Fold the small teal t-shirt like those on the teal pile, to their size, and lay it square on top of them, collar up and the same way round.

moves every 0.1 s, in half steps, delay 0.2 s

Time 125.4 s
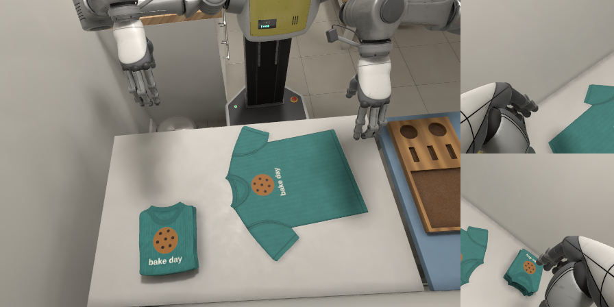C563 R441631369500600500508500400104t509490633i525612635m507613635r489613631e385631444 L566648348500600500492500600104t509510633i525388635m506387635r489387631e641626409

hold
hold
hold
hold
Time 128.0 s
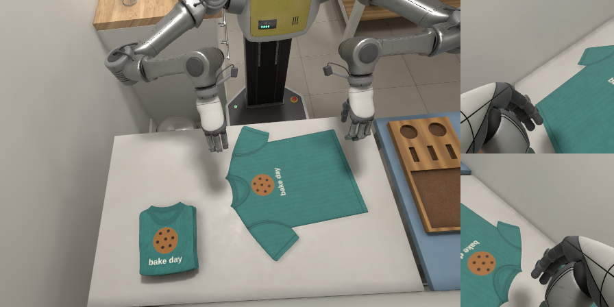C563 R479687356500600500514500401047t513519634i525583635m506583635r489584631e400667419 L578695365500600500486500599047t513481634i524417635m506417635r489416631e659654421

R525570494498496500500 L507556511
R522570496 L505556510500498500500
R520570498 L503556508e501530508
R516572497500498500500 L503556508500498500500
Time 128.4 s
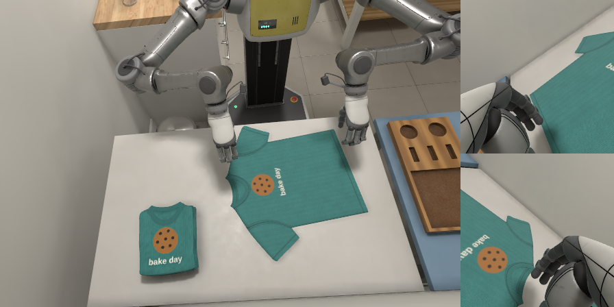C563 R485703354500600500516500401047t513519634i525583635m506583635r489584631e404677418 L579708368500600500484500599047t513481634i524417635m506417635r489416631e660663423

R514568497 L503552506
R512558499 L502544506
R510546501 L502534504
R504532500 L502524504498498500500
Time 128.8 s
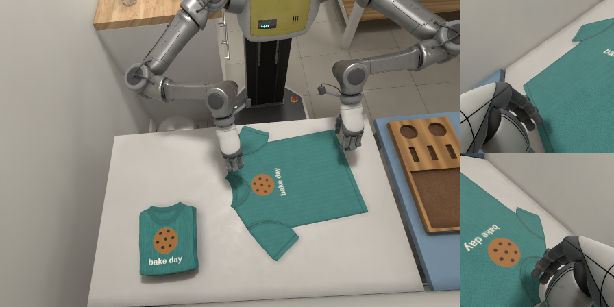C563 R488718353499600500517500401047t513519634i525583635m506583635r489584631e407687420 L580720369500600500483499599047t513481634i524417635m506417635r489416631e660669425

R502520500 L502516504
R502508502
L500500502
hold
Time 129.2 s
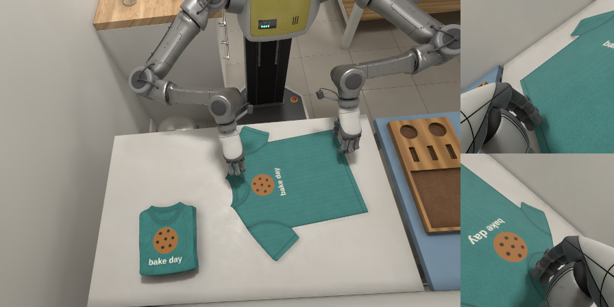C563 R489724353500600500517500401047t513519634i525583635m506583635r489584631e408690421 L580724369500600500483500598047t513481634i524417635m506417635r489416631e660672426

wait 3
R500496502
L500496502
R500496502
hold
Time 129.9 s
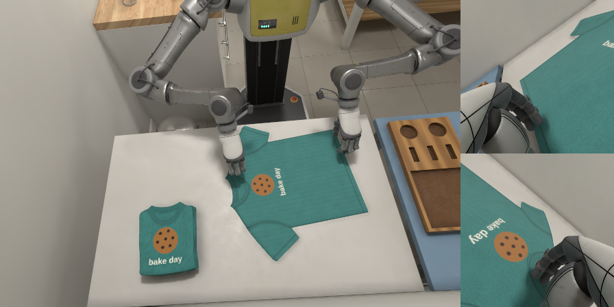C563 R489723353500600500517500401047t513519634i525583635m506583635r489584631e408690421 L580723369500600500483500598047t513481634i524417635m506417635r489416631e660672426

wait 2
R500506502500498500500 L500506502
R500516502 L500516502
R500520502 L500520502
R500518502 L500518502
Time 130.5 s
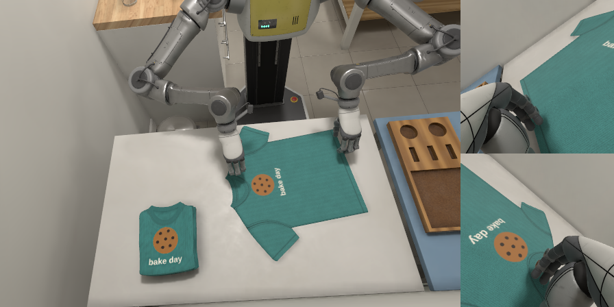C563 R489724353500600500517500402047t513519634i525583635m506583635r489584631e408690421 L580724369500600500483500598047t513481634i524417635m506417635r489416631e660673426

R500518502 L500518502
R500516500 L500516502
R500508500 L500510502
R502502502
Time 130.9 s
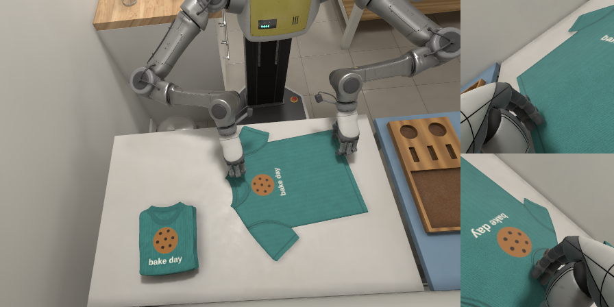C563 R489729353500600500518500402047t513519634i525583635m506583635r489584631e408693423 L580729369500600500483500598047t513481634i524417635m506417635r489416631e659676427

hold
R500498502
R500498502500500498500
R500500502 L500500502
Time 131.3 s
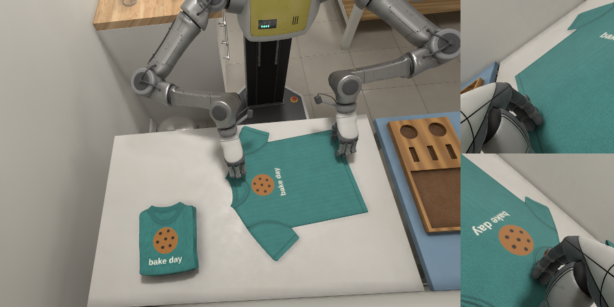C563 R489730353500600500518500402047t513519634i525583635m506583635r489584631e408693423 L580730369500600500483500598047t513481634i524417635m506417635r489416631e659677427

R500502502 L500504502
R500502502 L500506502
L502504502
R500500502 L500504502
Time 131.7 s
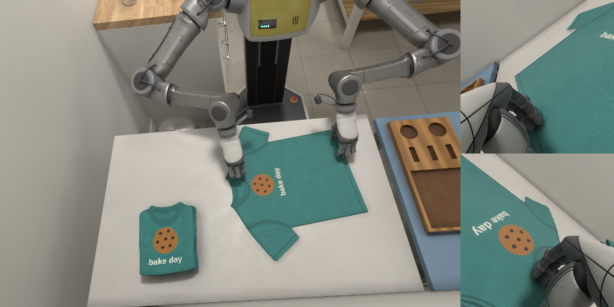C563 R489730353500600500518500402047t513519634i525583635m506583635r489584631e408694424 L580731369500600500483500598047t513481634i524417635m506417635r489416631e659677427

R500502502 L500502502
Lt500501500
hold
R500500502 L500502502i501500501
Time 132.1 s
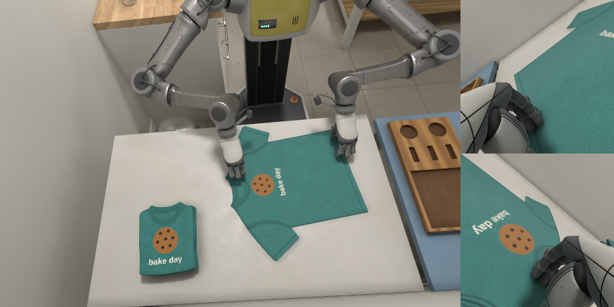C563 R489731353500600500518500402047t513519634i525583635m506583635r489584631e408694424 L580731369500600500483500598047t513481634i524417635m506417635r489416631e659678427

R500502502
L500504502t500501501
hold
Rt500499500 Lm500500501
Li500499500
L500504502
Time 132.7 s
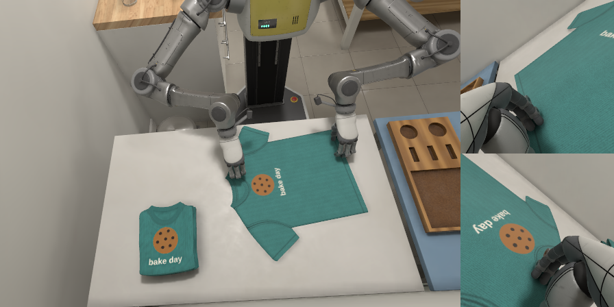C563 R489731353500600500518500402048t513519634i525583635m506583635r489584631e408694424 L580731369500600499482501598047t513481634i525418636m506418635r489416631e659678427

Rm500501500
Li501498500m500499500
R500502500
Ri501501500 L500502502
R500502502t500499500 Lt500502500
Rt500501500i500499500m500499500r500498500 Lt500499500i500502500m500501501r500502500
Rt500506499i500497500r500495500 Lt500494499i499503500m500501500r500505500
Rt501519497i499490499m500495500r500494500 Lt501485497i499508499m500504499r500506500
Rt503531492i499483497m500491498 Lt502477495i499512498m500507498r500505500
Rt503535488i498479494m500488497r500496500 Lt502479494i499513497m500508498r500504500
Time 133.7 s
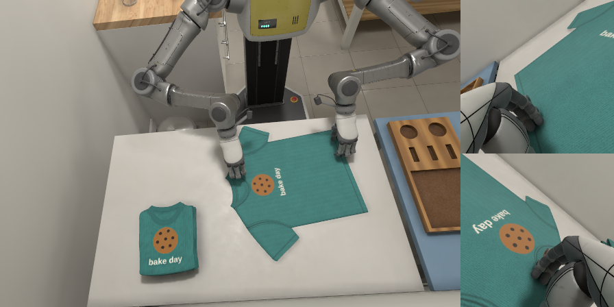C563 R489731353500600500518500402043t514522633i525581635m506582635r489580631e408694424 L580731369500600499483501598043t514478634i525419636m506418635r489419631e659678427

Rt501521492i499484496m500490498r500494500 L500502502t501483495i499512497m500507499r500505500
R500500502t498503500i500494499m500495500r500492500 Lt499496499i500505499m500504500r500505500
Rt497494504i500498501m500499502r500493500 Lt498504503i500500501m500502501r500505500
R502502502t497491505i500499501r500495500 L500502502t497508504i501497502r500504500
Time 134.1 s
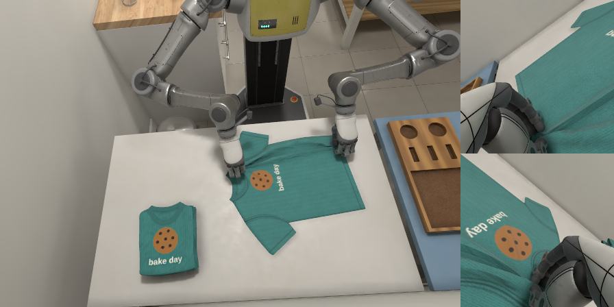C563 R489732353500600500518500402000t519551626i524565632m506570632r489575631e408694424 L580732369500600500483500598009t518455628i524433633m506427633r489425631e659678427

Rt497491504i500500501m500500501r500496500 Lt498508503r500504500
Rt498494502i500501501m500500501r500496500 Lt498506502m500501501r500503500
Rt498495502i500502501 Lr500503500
R500504502t498495502 L500504502t499504501i500498501m500500501r500501500
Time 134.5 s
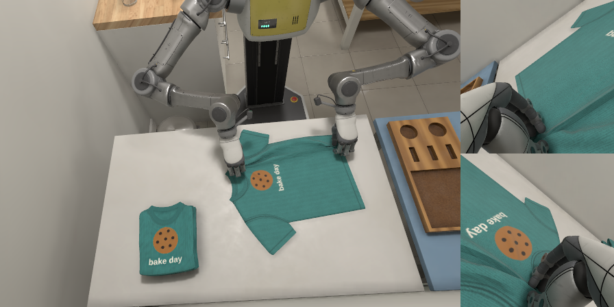C563 R489732353500600500518500402007t517542631i524564633m506568634r489566631e409694424 L580732369500600499483501598015t517461632i524433634m506429634r489431631e659678427

Rt498493502i501504501m500502501r500502500 Lt499505501i500497501m500499501r500499500
Rt498489502i501508501m500505501r500507500 Lt498508501i500495501m500497501r500494500
R500504502t498486502i501509501m500507501r500510500 Lt498509501i501493501m500496501r500492500
Rt498487502i500508501m500506501r500508500 Lt499508501
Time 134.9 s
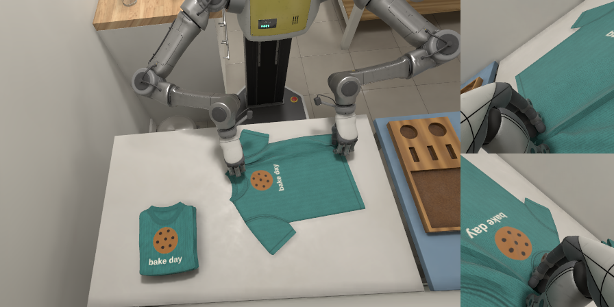C563 R489732353501600500518500402014t517538633i525567634m506569634r489567631e409694424 L580732369500600499483501598020t516466633i524431634m506429635r489431631e659678427

R500504502t498488501i500506501m500505501 L500504502t499507501i501494501m500496501
Rt498489501i500505501m500504501 Li500494501m500496501
Rt498490501i500505501m500504501 Lt499505501
R498502502t499498501i500502501m500500501r500498500 L502504502t500500501i500499501m500500501r500502500
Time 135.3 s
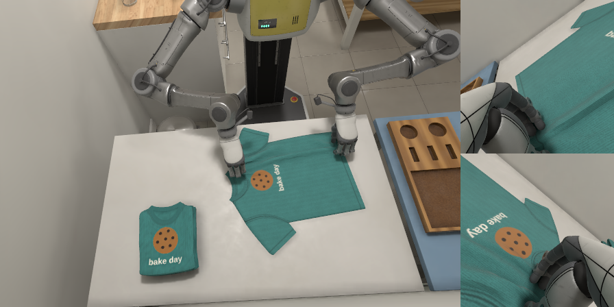C563 R489731353501600500518500402030t515528633i524574635m506574635r489575631e409694424 L580731369500600499483501598031t515473634i525426635m506426635r489425631e659678427

Rt500505500i500498500m500499500r500496500 Lt500494499i500501500m500501500r500504500
R500504500t502522494i499489497m500494498r500495500 Lt502480495i499510498m500505499r500505500
Rt504536487i498480494m500489496r500496500 L502504502t503468489i499517495m500509497r500504500
Rt504536484i498479493m500489496r500497500 L500502502t503468487i499518494m500511497r500503500
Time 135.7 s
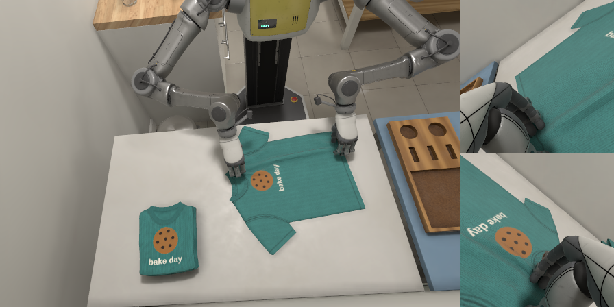C563 R489731353501600500518500402022t516533633i524571635m506572634r489571631e409694424 L580731369500600499483501598023t516466633i524428635m506427635r489428631e659678427

Rt502523489i499485495m500491498r500497500 Lt502477488i499515494m500510497r500503500
R500500504t500516493i499487496r500496500 L500500502t500484493i498512496m500506499r500504500
R500502502t500511496i499489497m500496500r500496500 L500502502t500490496i499509497m499504499r500504500
R500504502t499505499i499492498m500497500r500495500 L500504502t499496499i499507499m499503500r500504500
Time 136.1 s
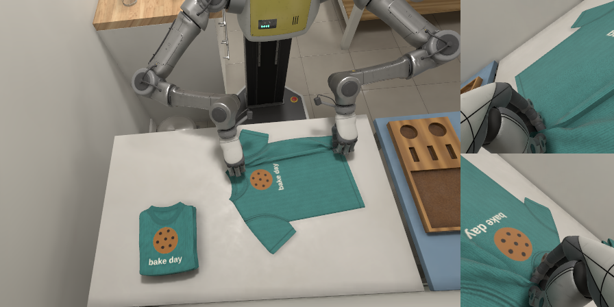C563 R489732353500600500518500402000t519550628i524564633m507564633r489567631e409694424 L580732369500600500483500598000t519451629i524435633m507434633r489433631e659678427

Rt498500501i500494499m500498501r500496500 Lt498500501i500505500m500502500
Rt498497502i500496500m500499501r500497500 Lt498503502i500502500m500501501r500502500
Rt498495502i500497500r500498500 Lt498504502i500501500r500502500
Rt498496502i500499500r500498500 Lt498504502
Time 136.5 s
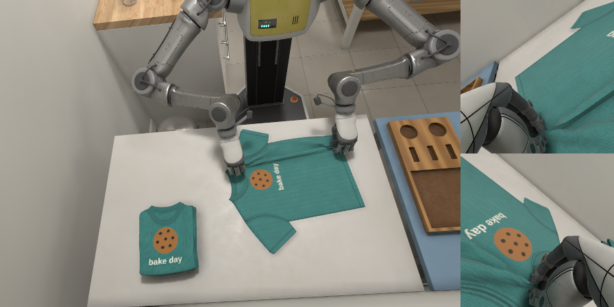C563 R489732353501600500518500402000t518547631i524562634m507563634r489562631e408694424 L580732369500600499483501598001t518454631i524437634m506435634r489437631e659678427

R500504502t499496502i501501500m500501501r500501500 L500504502t499505502i500499501r499500500
Rt499493502i501503501m500502501r500504500 Lt499507502i501497501m500499501r500497500
Rt499493502 Lt499505501i501496501m500498501r500498500
Rt499492502m500502501 Lt500495499i500501500m500501500r500501500
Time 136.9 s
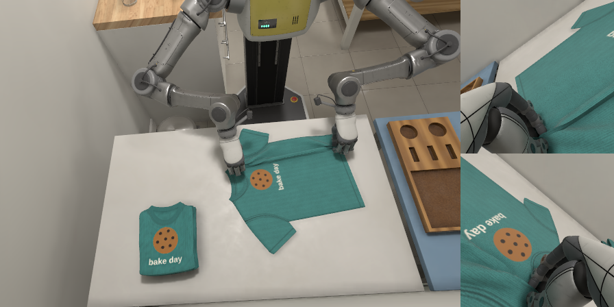C563 R489732353501600500518500402003t517543633i524562634m507563634r489561631e409694424 L580732369500600499483501598005t517458633i524437634m506436634r489438631e659678427

Rt499493502i501503502m500502502 L502502502t501486495i499506498m500503499
R500504502t499497501i501502501m500500501r500498500 Lt502478491i499511496m500506498
Rt500499500i500501500m500501500r500497500 L500504502t503470483i498517492m500509496r500501500
Rt501514496i499493498m500497499r500495500 Lt504467481i497519492m500510496
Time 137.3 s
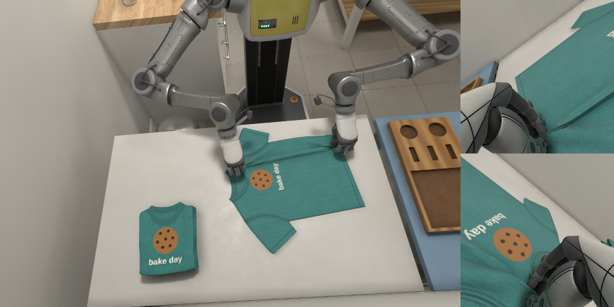C563 R489731353501600500518500402009t517538634i525563635m507563635r489564632e408694424 L580732369500600499483501598001t518454632i524438634m506437634r489438631e659678427

Rt503526490i498486495m500493497 Lt504467481r500501500
R500502502t504535482i497481491m499490495 Lt504467481i497520491r500501500
R500502502t504535480i497479490m499490495r500498500 Lt504465480i498522490m499510496r500502500
R500504502t504535479 Lt504465480
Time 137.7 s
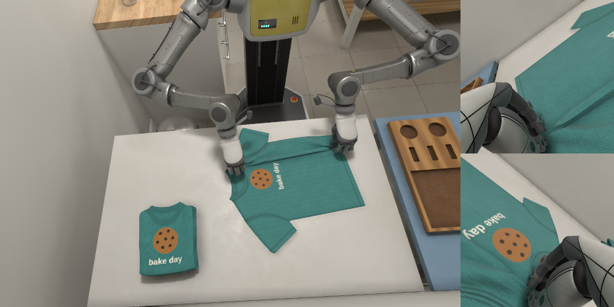C563 R489732353501600500518500402000t518546632i524560634m506560633r489559632e408694424 L580732369500600499483501598000t518453631i522437634m507439633r489439631e659678427

Rt504534479i498477489m500492496 Lt504465480i499523490
Rt504535479m500492497r500499500 Lt504465479i496523490m499511495r500501500
Rt504535479i499476488r500499500 Lt504466479i497524489r500501500
Rt504534480 Lt504466479r500501500
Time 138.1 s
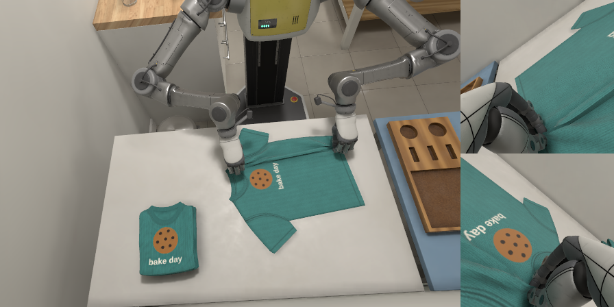C563 R489731353501600500518500402000t518548631i523561635m506557632r489558632e408694424 L580732369500600499483501598000t518451631i522436635m506440634r489441631e659678427

Rt504533480i496476489m499491496r500498500 Lt504466479i498525489
Rt504533480m499490496 L500506502t504466479m500510495r500501500
Rt504533480 Lt504466479
Rt504534480i496475488 Lt504466479
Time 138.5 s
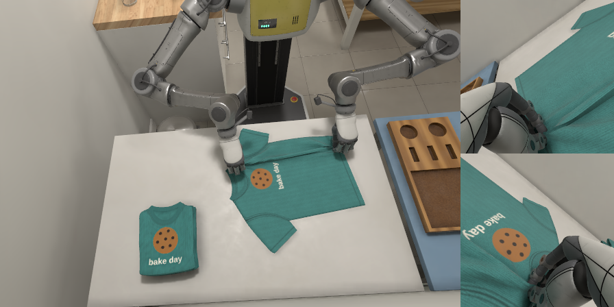C563 R489731353501600500518500402000t519550631i525560635m505557633r489556632e408694424 L580731369500600499483501598000t519451631i524436635m506440634r489442631e659678427

Rt504534479 Lt504466479
R500506500t504534479m501490495r500499500 Lt504466479
Rt504534479 Lt504466479
R502502500t504534479 L502504500t504466479
R502498500t504534479 L502498500t504466479
R502488498t504534479 L502488498502500498500t504466479
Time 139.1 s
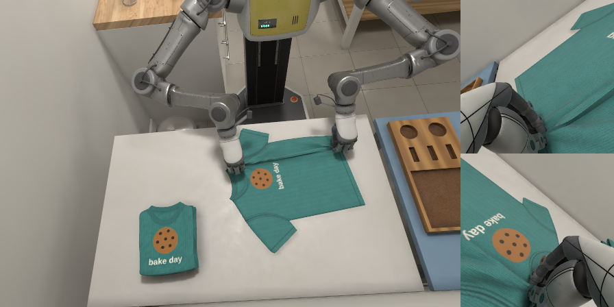C563 R489731353501600500518500402000t519550631i525561635m507557634r489555632e408694424 L580731369500600499483501598000t519451631i524436635m506440634r489442631e659678427

R500476496t504534479 L502478494t504466479i497526488
R501464492t504534479 L503464492t504466479
R503456492t504534479 L503454492t504466479
R503450490t504534479 L503448490t504466479m499511495
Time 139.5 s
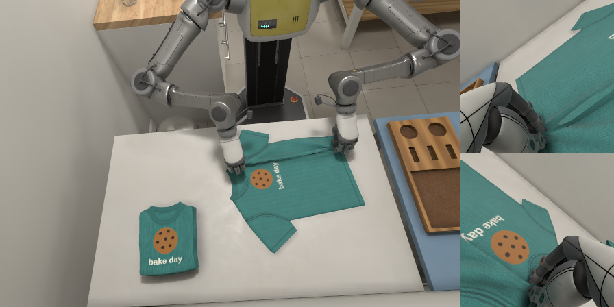C563 R489728352500600500518500402000t519550631i525561635m507557634r489554632e409692422 L580728368500600500483500599000t519451631i525436635m506440634r489442631e659675426

R503446488500500502500t504534479 L503448490t504466479
R503444488t504534479 L503446488t504466479r500501500e501462488
R503444488t504534479 L503444488t504466479e501458488
R501444488t504534479 L501444488t504466479
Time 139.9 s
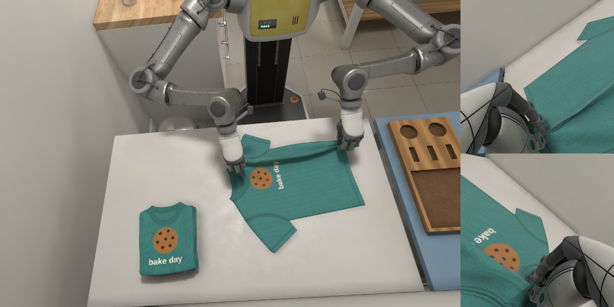C563 R489717349500600500518500402000t519550631i525561635m507557634r489554632e410686417 L581718365500600500483500598000t519451631i525437635m505440634r489442631e659668424

R503444488t504534479 L501444488502500500500t504466479
R503446488t504534479 L503446488t504466479
R503446488t504534479 L503446488t504466479
R503446490t504534479 L503446488t504466479
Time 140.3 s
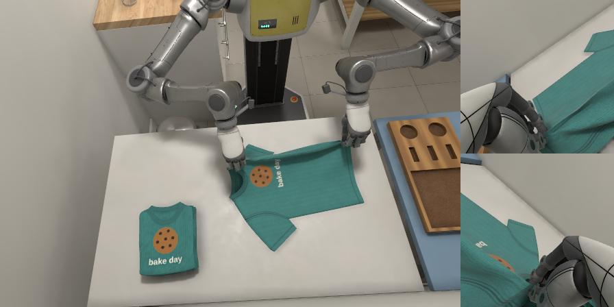C563 R490706346500600500518500402000t519550631i525561635m507557634r489554632e411680413 L581705362500600501483499598000t519451631i525437635m505441634r489443631e659660422

R503448490t504534479 L503448490t504466479
R501454490t504534479 L503454492t504466479
R501462492t504534479 L503462492t504466479
R502470496t504534479 L500470494t504466479
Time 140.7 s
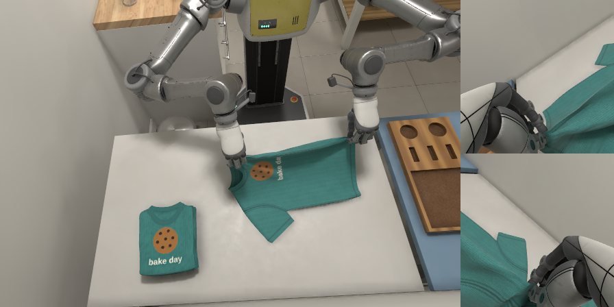C563 R491694343500600500518500402000t519550631i525561635m507557634r489554632e413674409 L582694359500600501483499599000t519451631i525437635m505441634r489443631e659654421

R500478498t504534479 L500480498t504466479
R500486498t504534479 L500488500t504466479e496488496
Rt504534479e498492498 Lt504466479
Rt504534479 L502498502t504466479
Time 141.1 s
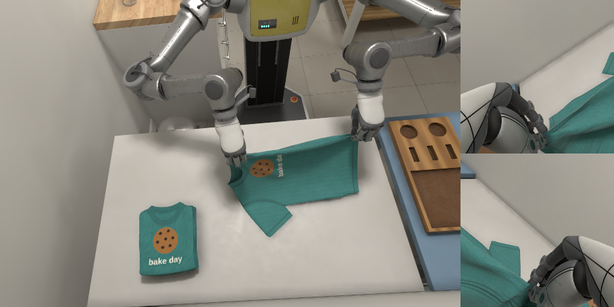C563 R491689342500600500518500402000t519550631i525561635m507557634r489554632e414671407 L582689358500600501483499598000t519451631i525437635m505441634r489443631e658651420

Rt504534479 Lt504466479
Rt504534479 L500498502t504466479
Rt504534479 Lt504466479
Rt504534479 Lt504466479
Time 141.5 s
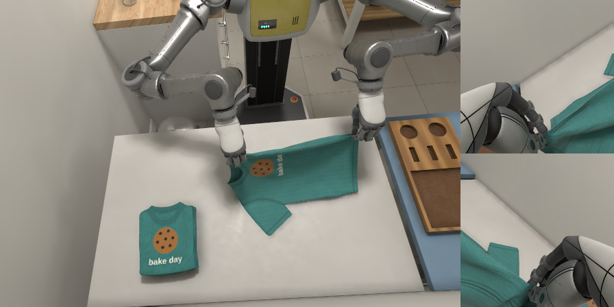C563 R491689342500600500518500402000t519550631i525561635m507557634r489554632e413670407 L582689358500600501483499598000t519451631i525437635m505441634r489443631e658650420

Rt504534479 Lt504466479
Rt504534479 Lt504466479
Rt504534479 Lt504466479
R500504502t504534479 L500504502t504466479
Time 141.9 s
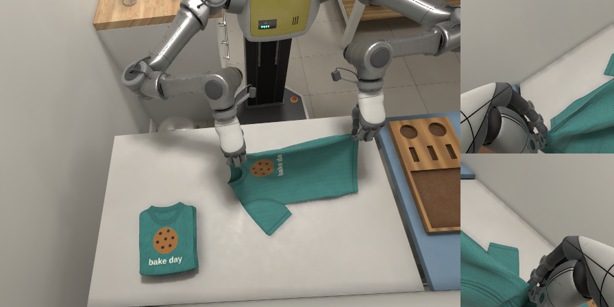C563 R491689342500600500518500402000t519550631i525561635m507557634r489554632e413670407 L582689358500600501483499598000t519451631i525437635m505441634r489443631e658650420

R500510502t504534479 L500510502t504466479
R500518500t504534479 L500518500t504466479
R502526498t504534479 L502526498t504466479
R502536494t504534479 L502534494498500500500t504466479
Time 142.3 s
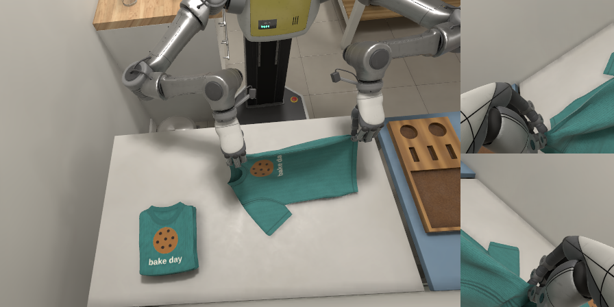C563 R491691341500600500518500402000t519550631i525561635m507557634r489554632e413672407 L582691358500600501483499598000t519451631i525437635m505441634r489443631e658652420

R503540490t504534479 L503540490t504466479
R503544486t504534479 L503544486t504466479
R503546482t504534479 L503546482t504466479
R504546478t504534479 L504548478t504466479
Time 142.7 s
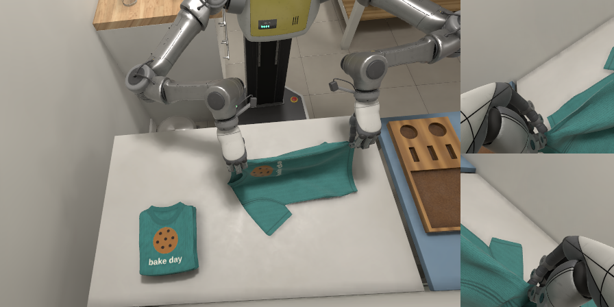C563 R491700339500600501518501402000t519550631i525561635m507557634r489554632e414677408 L582700355501600501483499598000t519451631i525437635m505441634r489443631e658658420

R504546474498502500500t504534479 L506550474t504466479
R507546468t504534479 L507550468t504466479e492526497
R507544464t504534479 L507548462t504466479e487524493
R507540462t504534479 L507546460t504465479e488526495
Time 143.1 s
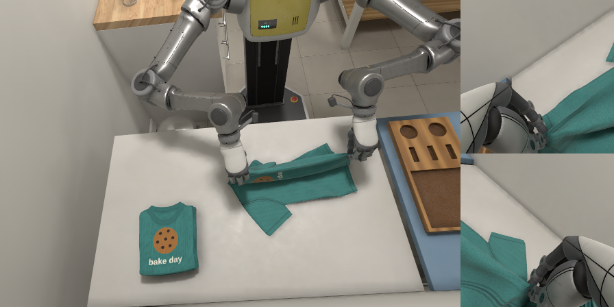C563 R492711333500600500517500401000t519550631i525561635m507557634r489554632e418682408 L583711349500600501483499599000t519451631i525437635m505441634r489443631e656664420

R507536460t504534479 L507542460498500502500t504465479e485524493
R507528460t504534479 L509536463t504466479
R507524462t504534479 L509532463t504466479
R507522462t504534479 L507528462t504466479
